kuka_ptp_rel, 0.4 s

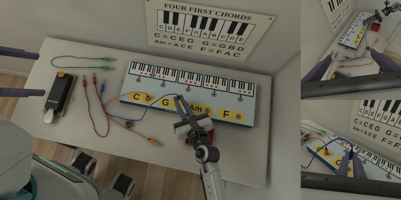R joints 65 78 -78 110 -59 18 -45, 556 -235 126, 65 64 -40, 71 -71 2, 13. L joints 74 74 -22 133 -68 84 20, 364 190 338, 50 -55 -67, -71 -70 5, 128. Torso joints 256. Base. Camera 246 -295 994, 28 18 -94, 45 -89 -3

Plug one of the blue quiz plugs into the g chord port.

R: PTP_REL {A1 -0.51, A2 -0.47, A3 -0.85, A4 -0.71, A5 -0.82, A6 -0.40, A7 1.22}
R: GRIP(0.2)
L: PTP_REL {A1 0.06, A2 -0.03, A3 0.00, A4 0.02, A5 0.00, A6 0.03, A7 0.05}
